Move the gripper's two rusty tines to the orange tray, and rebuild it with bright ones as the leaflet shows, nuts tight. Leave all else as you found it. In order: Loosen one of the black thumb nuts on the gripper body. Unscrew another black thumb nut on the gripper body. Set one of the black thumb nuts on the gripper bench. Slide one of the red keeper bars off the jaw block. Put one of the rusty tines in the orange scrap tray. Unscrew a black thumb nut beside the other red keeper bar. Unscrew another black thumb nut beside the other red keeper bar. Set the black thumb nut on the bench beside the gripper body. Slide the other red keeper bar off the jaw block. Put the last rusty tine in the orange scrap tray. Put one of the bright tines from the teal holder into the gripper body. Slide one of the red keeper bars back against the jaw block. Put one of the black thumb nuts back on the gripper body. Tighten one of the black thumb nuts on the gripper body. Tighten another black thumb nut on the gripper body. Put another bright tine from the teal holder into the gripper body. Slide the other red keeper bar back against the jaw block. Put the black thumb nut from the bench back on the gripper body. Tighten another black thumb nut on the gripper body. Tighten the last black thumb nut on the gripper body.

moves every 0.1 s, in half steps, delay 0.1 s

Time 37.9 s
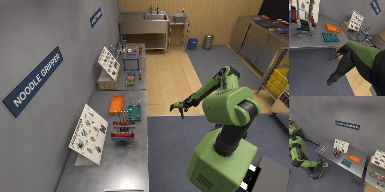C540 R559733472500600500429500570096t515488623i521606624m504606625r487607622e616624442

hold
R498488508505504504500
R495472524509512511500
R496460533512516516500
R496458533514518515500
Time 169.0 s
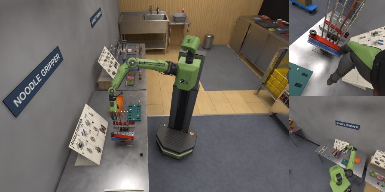C540 R439756494513599511497511401096t515488623i521606624m504607625r487607621e468660553

R545504466490504503500
R498498469507506508500
R444486484524504505500
R407484492535504505500
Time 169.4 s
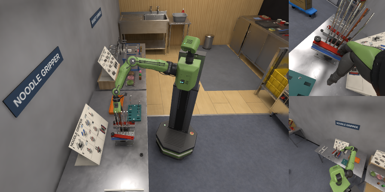C540 R437754490510598519495519402096t515488623i521606624m507604626r492599623e469659548

R394486493535506507500r494507499
R431500509515506505500m497508499r497506499
R489512528487502498500m498504499r499501500
R553512534472498491500
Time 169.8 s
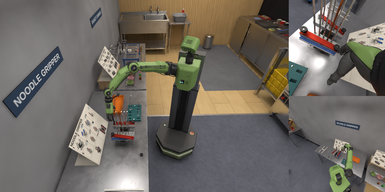C540 R426755492509596525493526404096t515488623i521606624m505607625r487608622e469663542

R594508521468494489500m499500500
R590508491476496495500
R558508465489502504500
R498498466507504508500r501500500
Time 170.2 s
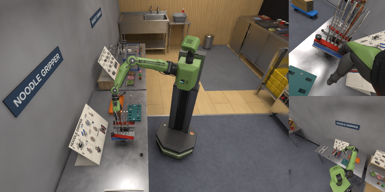C540 R442756491511599509496509400096t515488623i521606624m504607625r487607622e468659555

R445488482524504505500
R408482494534504506500r498502499
R395484495535506507500r493508498
R428498508515506505500r496508498
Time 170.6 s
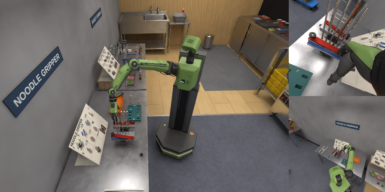C540 R427753491508595529494529405096t515488623i522603625m505605625r488607622e471663539

R486512527489502497500r499502500
R551512535472498491500r500499500
R594508521468494489500
R592508490476496495500
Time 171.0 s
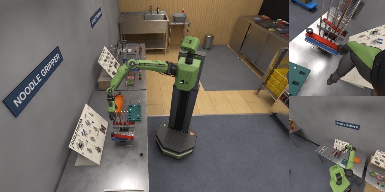C540 R439755494513599511497512401096t515488623i521606624m504607625r487607621e468661552

R558508465487502505500
R498500466507506508500
R443488483525504504500
R408482494535504505500r498502500
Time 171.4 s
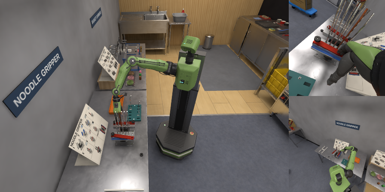C540 R437754490510598519496519402096t515488623i521606624m507604626r491598623e469659548

R396486494535506507500r494509498
R431498509514506503500r497507498
R487512529489502497500m498505499r499502500
R551512535472498491500m500501500r500499500
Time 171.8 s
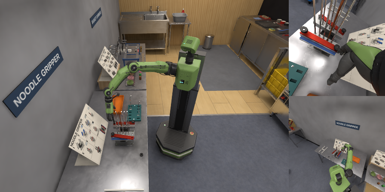C540 R428755493510597522494523403096t515488623i521606624m504607625r487608621e469663542

R594508521468494489500
R591506488476496495500m500499500
R558508465487502505500
R498500466507504508500
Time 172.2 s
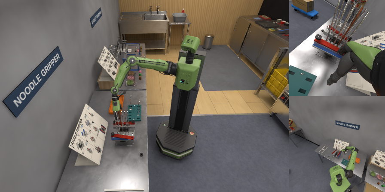C540 R442756491511599508496509400096t515488623i521606624m504606625r487606621e468659555

R444488484525504504500
R408482494535504505500r498502500
R396486494535506507500r494509499
R431500509515506505500m497508499r497507499
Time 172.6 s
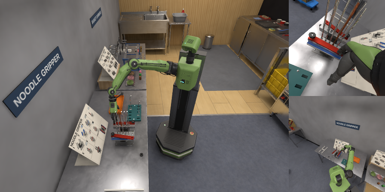C540 R429752491508596527494527404096t515488623i523602626m505603626r488606622e471663539

R487510529489502497500m498504500r499501500
R551510535472498491500r500499500
R594508521468494489500m499500500
R592508490475496496500
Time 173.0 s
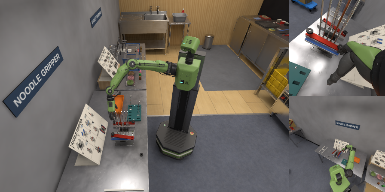C540 R438755495513598511497512401096t515488623i521606624m504607625r487607622e468661552

R560508464487502505500
R498500466507506508500
R443490483525504504500
R408482494534504503500
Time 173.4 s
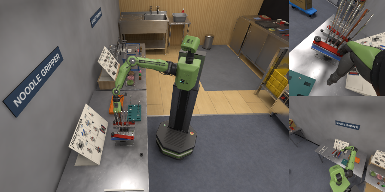C540 R437754490510598519495519402096t515488623i521606624m507604625r492599623e469658548

R396486494534506506500r495509498
R431500509514504503500m497508499r497506499
R490510529489500497500m499503500r499501500
R553510534472496491500
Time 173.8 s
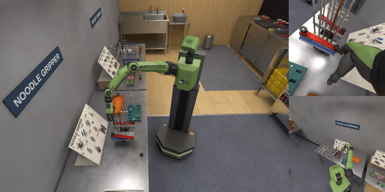C540 R428754493510597522494523403096t515488623i521606624m504607625r487608622e469662542

R593508519468494489500m499499500
R591510488475496494500m500499500
R558510465486502504500
R499500468506504506500
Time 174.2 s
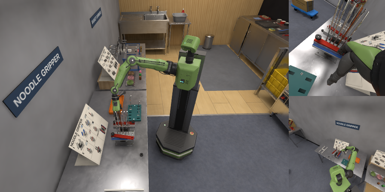C540 R442756491511599508496509400096t515488623i521606624m504606625r487607622e468659555

R443488483525504504500
R404484499534504503500
R388486504535506505500
R416496503526504505500m497508499r498504498
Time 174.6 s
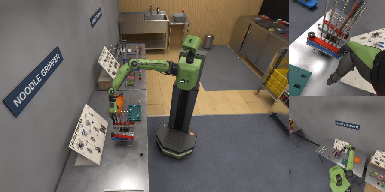C540 R425753492508595529493530405096t515488623i521606624m505605626r487607622e470662540

R463500501m499502500r500501499
hold
hold
hold
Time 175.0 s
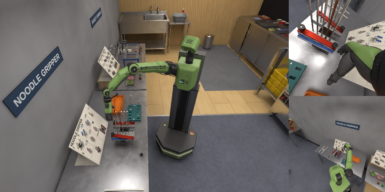C540 R424752492507594532492533406096t515488623i521606624m504607626r487607621e471665536

hold
hold
hold
hold
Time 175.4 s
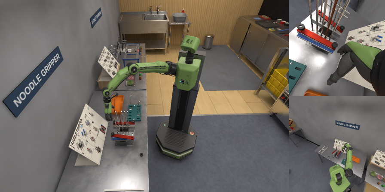C540 R423753492507594532492533406096t515488623i521606624m504607626r487607621e471666536

hold
R499500498
hold
hold
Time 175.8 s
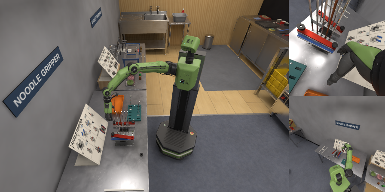C540 R423753492507594532492533406096t515488623i521606624m504607626r487607621e471666536

hold
hold
hold
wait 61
R493468492490508499500
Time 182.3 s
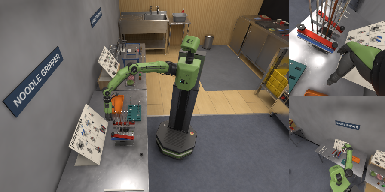C540 R423752492507594532492533406096t515488623i521606624m504607626r487607621e471666536

R487434482478516499500
R485404474469520500500
R488392472465520500500
R489384469462520499500
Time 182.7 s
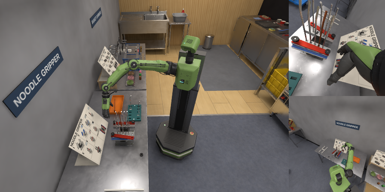C540 R420733485510599509479511403096t515488623i521606624m504606626r487607621e470657544

R488384472462520499500
R491396477465516500500
R494414482470514501500
R497438488479510501500
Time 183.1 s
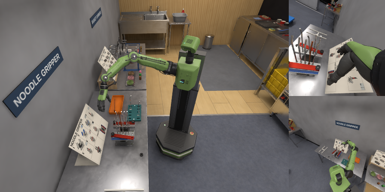C540 R418714480510599487469491405096t515488623i521606624m504606626r487607621e471649555

R499458491487506498500
R500480496
hold
R500500500498500501500
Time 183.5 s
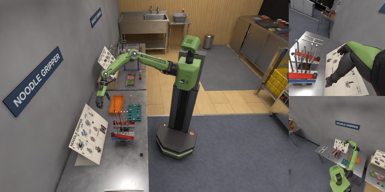C540 R418709479510598481466486407096t515488623i521606624m504606626r487607621e472648558

hold
hold
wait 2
R502500499
R502498499
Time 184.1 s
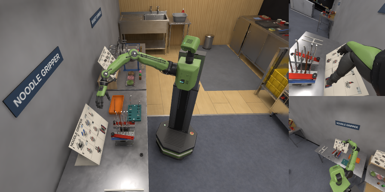C540 R418709479509598481466485407096t515488623i521606624m504606626r487607621e472648558

hold
hold
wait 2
R502504499e501506497
R502514499e501518497
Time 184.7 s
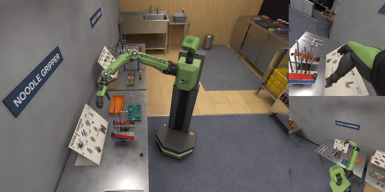C540 R418709479509598481466485407096t515488623i521606624m504607626r487607621e472648558

R500528500e501532497
R500542500e499542498
R500552500e499546498
R500556500e499548498
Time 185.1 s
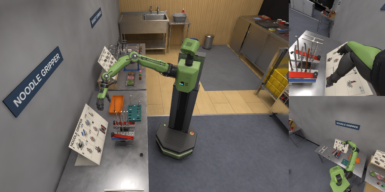C540 R418717479509598481466485407096t515488623i521606624m504607626r487607621e472656558

R500552500e499548498
R500550500e500548500
R500546500e500546500
R502548499e500546500
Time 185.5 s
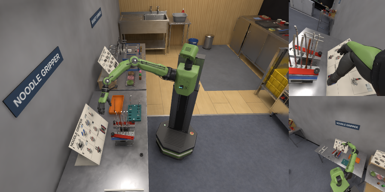C540 R418728479509598481466485407096t515488623i521606624m504606626r487607621e472666558

R502546499e501546497
R500546500e499546498
R500546500e499546498
R500548500e499546498
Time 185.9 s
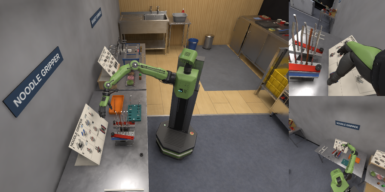C540 R418739479509598481466485407096t515488623i521606624m504606626r487607621e472676558

R500548500e499546498
R499544498e501546497
R500536500e501544497
R502524499e502534499
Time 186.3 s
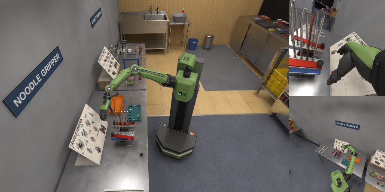C540 R418747479509598481466485407096t515488623i521606624m504606626r487607621e472685558

R502512499
R500502500
hold
hold
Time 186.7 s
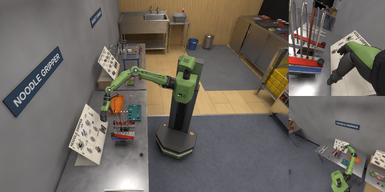C540 R418748479509598481466485407096t515488623i521606624m504607626r487607621e472687558

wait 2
Rm500498500r500499501
Ri498500500m500481498r500489502
Ri496500500m501451483r500463496
Ri495499500m502443459r502440471
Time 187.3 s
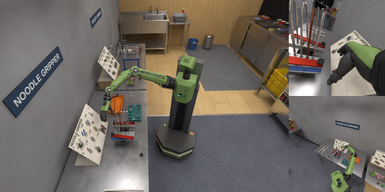C540 R418748479509598481466485407091t515488623i519606624m504583622r487592623e472687558

Rm502461454r503447447
Ri498500500m501485468r503473451
hold
Rm500499495r500500492
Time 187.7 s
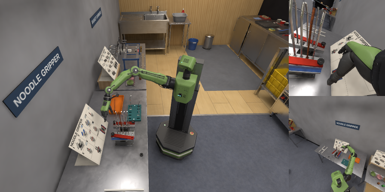C540 R418748479509598481466485407071t515488623i515606624m506543577r490540568e472687558

R502500499t500502500i500499500
R519508489508488505500t500514501i500491501
R546520475520468514500t500516499i500488501
R561526466526458517500t500515495i500488500
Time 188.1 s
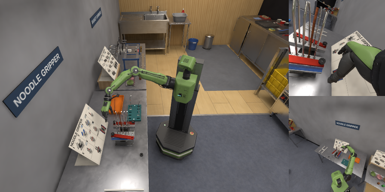C540 R424751476506599490480491402051t516503623i515594625m506543574r490540566e473686554

R560526467524460516500t500512488i500488491
R541528478515474510500t500511485i500487484
R518532492508492505500t501511488i501489484
R504534500503504501500t500506493i501492490
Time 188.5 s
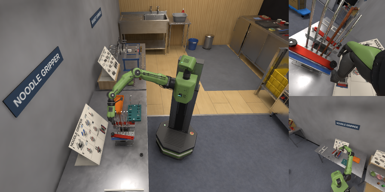C540 R430757472500600501494501400028t516517608i516578609m506543574r490540566e475684546

R501532502500506500500i500497497
R499522503t500503499i500499499
R500508500500502500500t500501500i500499500
R500500500500502500500
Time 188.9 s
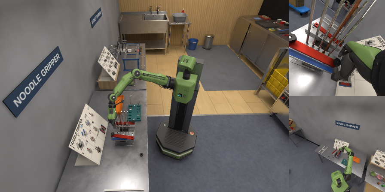C540 R430761473500600501492501400024t516520606i516575607m506543574r490540566e475685546

Rt500499500
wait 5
Rt501504500i501495500
hold
R503498501500500500500i500495500
